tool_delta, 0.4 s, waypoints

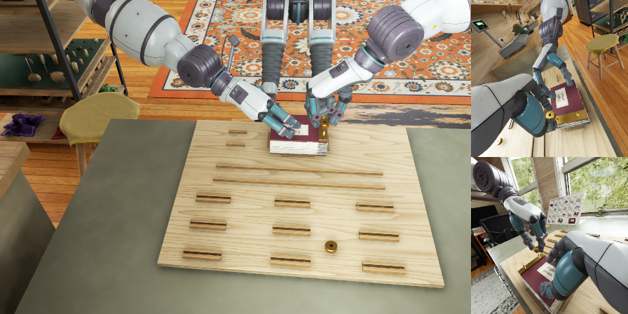R 89 687 830, 71 69 14, 33 -15 -93, 50, tips 22 23 153, 30 93 154, 6 93 154. L 176 658 786, 0 100 0, 99 0 14, 9, tips 22 -37 153, 24 -78 156, 9 -55 79. Base. Camera 772, -4 70 71, 100 5 0

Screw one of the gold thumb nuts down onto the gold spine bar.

R493499504500499499491t499506500i500496500m500498500 L499500511503501499491t501489497i501511497m500500500 B500500500
